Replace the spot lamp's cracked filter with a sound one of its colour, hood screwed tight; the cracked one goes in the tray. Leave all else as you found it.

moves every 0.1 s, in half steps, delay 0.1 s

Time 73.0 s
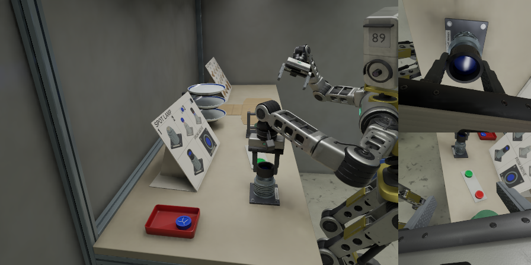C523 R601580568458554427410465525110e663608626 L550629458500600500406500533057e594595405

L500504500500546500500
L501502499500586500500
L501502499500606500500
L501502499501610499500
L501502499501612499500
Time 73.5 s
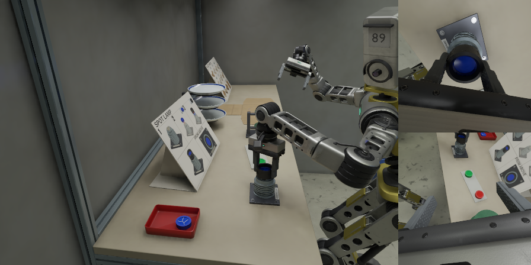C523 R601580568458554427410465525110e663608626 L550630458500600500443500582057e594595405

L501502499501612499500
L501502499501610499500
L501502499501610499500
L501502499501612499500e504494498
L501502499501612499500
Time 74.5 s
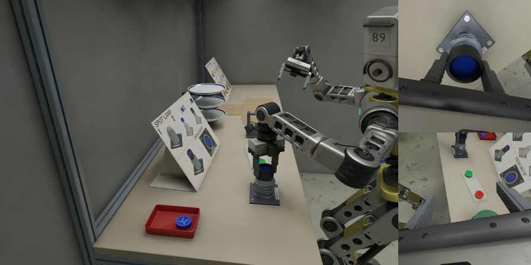C523 R601580568458554427410465525110e663608626 L550630458500600500597500523057e594595404

L501502499501610499500
L500502500501612499500
L500502500500612497500
L500502500500610497500
L500502500500610497500e500494503
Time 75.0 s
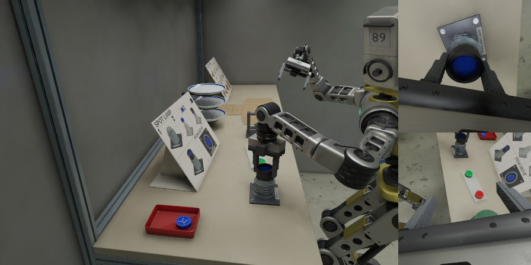C523 R601580568458554427410465525110e663608626 L550630458500600500570500429057e594596405

L500502500500612497500
L500502500500612497500
L500502500500610497500
L500502500500606497500
L500502500500582500500
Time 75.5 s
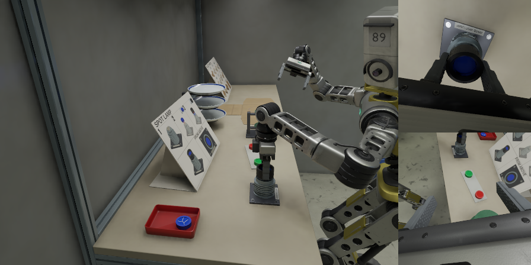C523 R601580567458554427410465525110e663608626 L550630458500600500476500403057e594596405

L500502500500552500511
L500502500499524499500
L500502500
hold
L500500500500492500500
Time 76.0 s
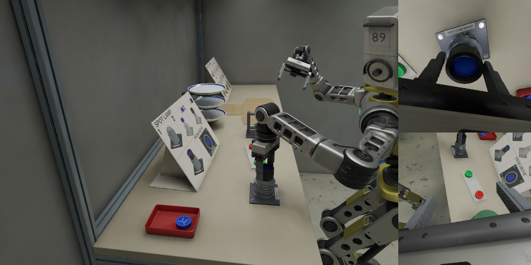C523 R601580568458554427410465525110e663608626 L550631458501600500438500422068e594596405

L500500500500454500500
L501500499500412500500
L501500499500390500500
L500500500500386500500
L500500500500386500500e501494501
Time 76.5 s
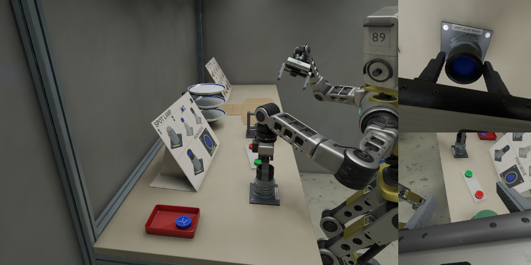C523 R601580568458554427410465525110e663608626 L550631458501600500487500401068e594596405

L500500500500388500500
L500498500500388500500
L500500500499386499500
L500500500499386499500
L500500500499386501500
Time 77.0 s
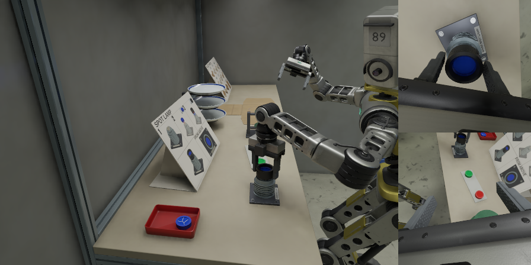C523 R601580567458554427410465525110e663608626 L550631458501600500579499439068e594596405

L500500500499386501500
L500500500500388500500
L500500500500388500500e501494501
L500500500500386500500
L500500500500386500500
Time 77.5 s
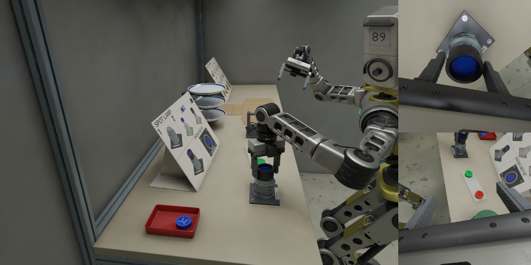C523 R601580567458554427410465525110e664608626 L550631458501600500593499537068e594596404

L500502500499386499500
L500500500499388499500
L500500500500388500500
L500500500499386501500
L500500500497386500500
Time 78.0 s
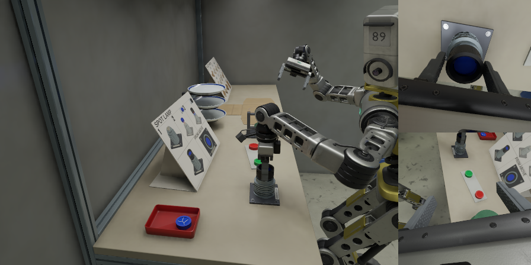C523 R601580568458554427410465525110e664608626 L550631458501600500514499599068e594596404

Re499500501 L500500500499388499500e500494500
L500500500500386500500
L500498500500386500500
L500500500500388500500
L500500500500388500500
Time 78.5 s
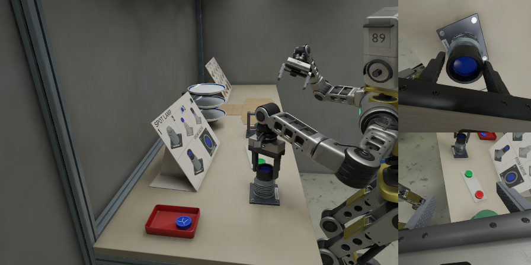C523 R601580568458554427410465525110e663608626 L550631458501600500421500562068e594595404

L500500500499390499500
L500500500499414499500
L500500500500442500500
L500500500500472500500
hold
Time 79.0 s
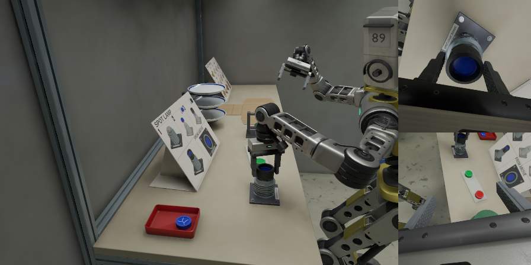C523 R601580568458554427410465525110e664608626 L550631458501600500402501482068e594596404

hold
L500500500500500500460
L500500500500500500460
L500500500500500500460
L500500500500500500490
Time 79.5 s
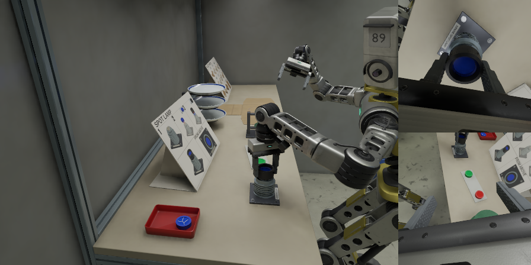C523 R601580567458554427410465525110e664608626 L550631458501600500402501478058e594596404

L500500500500500500490
L500500500500500500490
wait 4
L500500500500546500500
L500500500500592500500
L500500500501612501500e504494498
L500500500501614501500
L500500500501614501500
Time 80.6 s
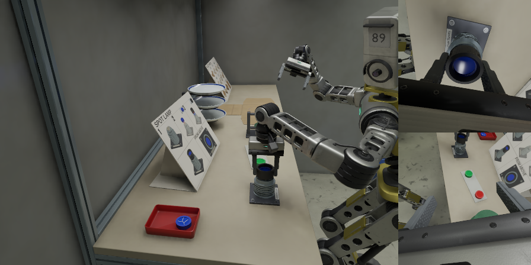C523 R601580568458554427410465525110e664608626 L550631458501600500405501531057e594595404

L501500501501614501500
L501500501503614500500
L501500501503614500500
L503500500503612500500
L503500500503614500500
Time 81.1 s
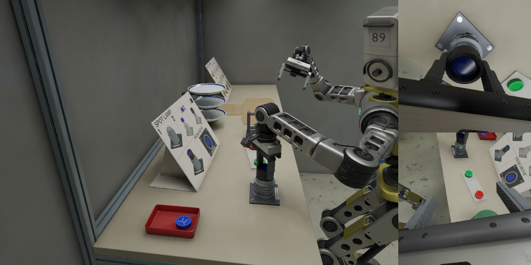C523 R601580568458554427410465525110e664608626 L550631458501600499480501598057e594595405

L503500500503614500500
L501500499503614500500
L501500499503614497500e504496498
L501500499503612497500
L501500499503612497500
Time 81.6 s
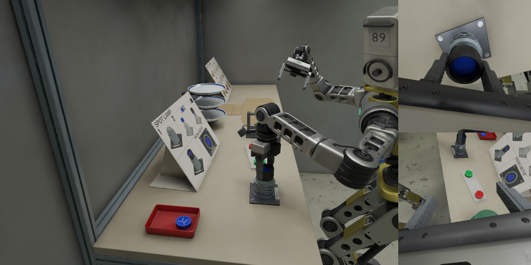C523 R601580568458554427410465525110e664608626 L550631458500600499575501567057e594595405

L501500499503614497500
L501500499503614497500
L501500499503612497500
L501500499501612496500
L501500499500614497500
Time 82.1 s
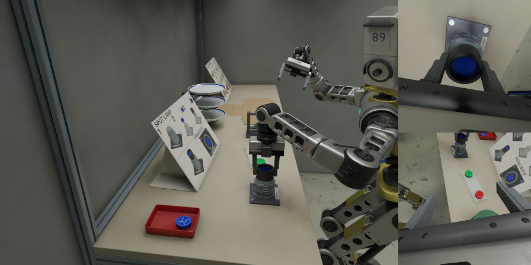C523 R601580568458554427410465525110e664608626 L550631458499600500595501469057e594596404

L500500497500614497500
L500500497500612497500e501494501
L500500497500612497500
L500500497499614499500
L499500499499614499500
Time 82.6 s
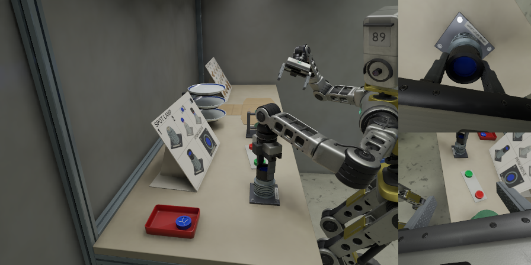C523 R601580568458554427410465525110e664608626 L550631458500600501521501402057e595595404

L499500499500608500500
L500500500500586500500
L500500500500558500510
L500500500500530500500
hold
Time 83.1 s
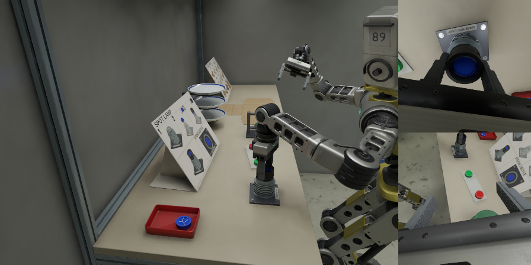C523 R601580567458554427410465525110e664608626 L550631458501600500441501419057e594596404

hold
L500500500500492500500
L500500500500452500500
L500500500500412500500
L500502500499392499500
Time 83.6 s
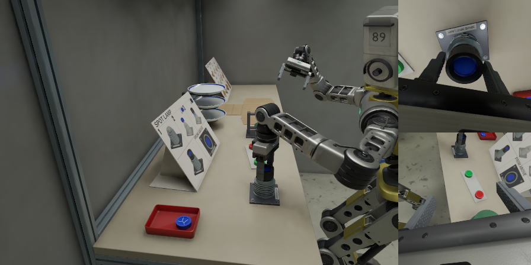C523 R601580568458554427410465525110e664608626 L550631458501600500457501410067e594596404

L500500500499386499500
Re501500501 L500500500500386500500e501494499
L500500500499386501500
L500500500500386500500
L500500500500388500500
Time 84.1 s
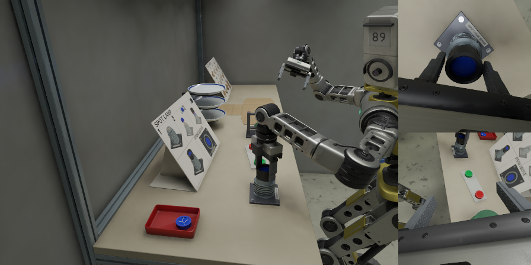C523 R601580567458554427410465525110e664608626 L550631458500600500548500412067e594596404

L500500500500388500500
L500500500499386499500
L500500500499386499500
L500500500500386500500
L500500500499388501500e503494500
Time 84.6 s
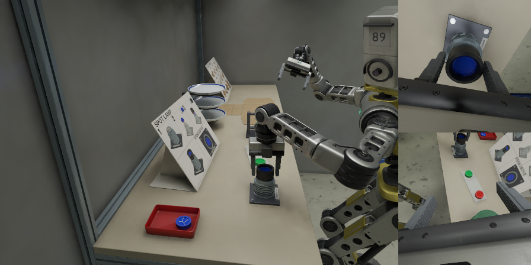C523 R601580568458554427410465525110e664608626 L550631458501600500600499497067e594596405

L500500500499388501500
L500498500500386500500
L500500500500386500500
L500500500499386499500
L500500500499388499500
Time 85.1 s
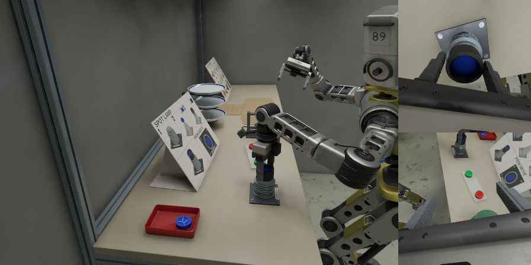C523 R601580567458554427410465525110e664608626 L550631458500600500553500585067e594595404

L500500500500388500500
L500500500500386500500
L500500500500386500500
Re499500501 L500500500499386499500e501494499
L500500500499386499500
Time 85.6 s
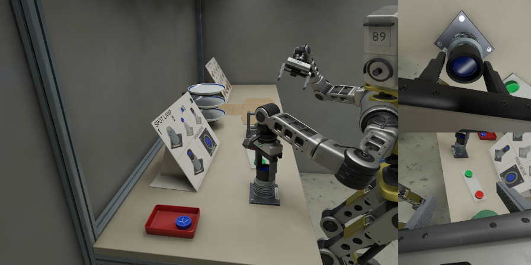C523 R601580568458554427410465525110e664608626 L550631458501600501453500588067e594596404

L500498500499386501500
L500500500499388499500
L500502500499392499500
L500502500500414500500
L500500500500444500500
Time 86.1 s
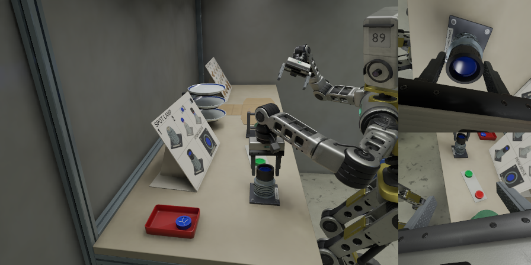C523 R601580568458554427410465525110e664608626 L550631458501600500400501497067e594595404

L500498500500472500500
hold
L500500500
L500500500500500500460
L500500500500500500460
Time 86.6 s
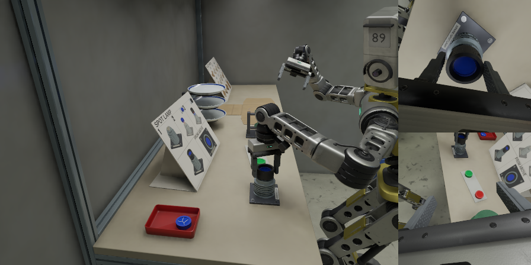C523 R601580568458554427410465525110e664608626 L550631458501600500402501479067e594595404

L500500500500500500460
L500500500500500500490
L500500500500500500490
L500500500500500500490
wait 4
L500500500500546500500
L500500500500594500500
L500500500500612500500
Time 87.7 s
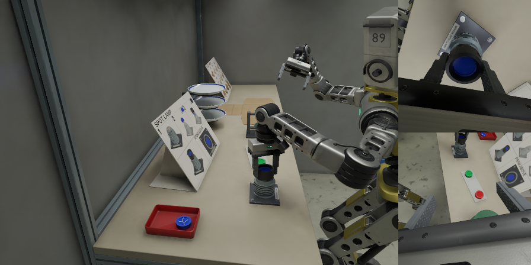C523 R601580568458554427410465525110e664608626 L550631458501600500400501490058e594596404

L500500500500612500500e503492500
L500500500501614501500
L500500500503614500500
L500500500503614500500
L501500501503614500500
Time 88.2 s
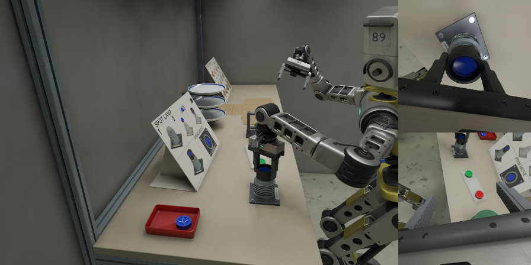C523 R601580568458554427410465525110e664607626 L550631458501600500442501581058e594595404

L503500500503612500500
L503500500503612500500
L501500499501614499500
L501500499501614499500
L501500499501614499500
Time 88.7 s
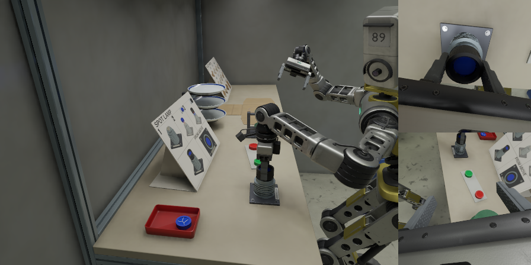C523 R601580568458554427410465525110e664607626 L550631458500600499541500591058e594596405

L501500499501614499500
L501500499503614497500
L501500499501612499500e503496500
L501500499501612499500
L501500499501614499500
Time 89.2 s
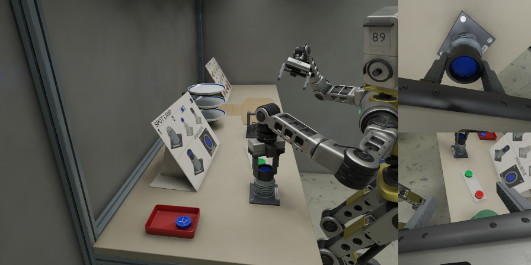C523 R601580568458554427410465525110e664607626 L550631458500600500599501511058e594596404

L501500499500614497500
L501500499500612497500
L501500499500612497500
L501500499500614497500
L501500499500614497500
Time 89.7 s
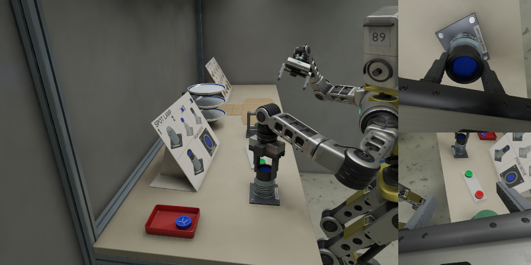C523 R601580568458554427410465525110e664607626 L550631458500600500559500420058e594596404

L501502499500614497500e500496503
L500502500499614499500
L500500500500608500500
L500500500500586500500
L500500500500558500510
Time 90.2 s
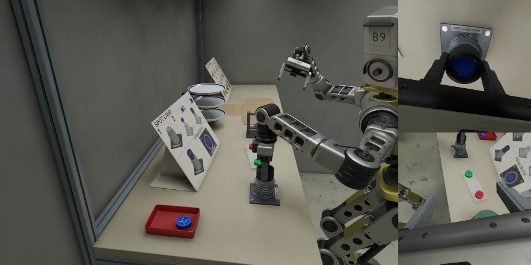C523 R601580567458554427410465525110e664607626 L550631458500600500454500411058e594596404

L500500500500530500500
hold
hold
L500500500500492500500
L500500500500452500500
